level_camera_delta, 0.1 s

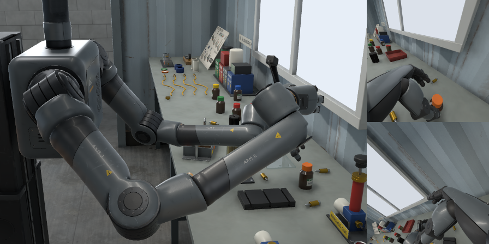R 261 289 1050, -13 22 97, 99 7 12, 96, tips 17 -13 122, 29 106 123, 6 107 125, -18 107 121. L 376 567 1336, 61 77 -19, -30 0 -95, 66, tips 16 -5 124, 27 -88 125, 6 -88 125, -13 -40 66. Base. Camera 692, 0 33 94, 100 0 0

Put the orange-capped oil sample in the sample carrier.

R500500500 L508514498500500500493t500496500i500503500m500505500r500500499 B500500500
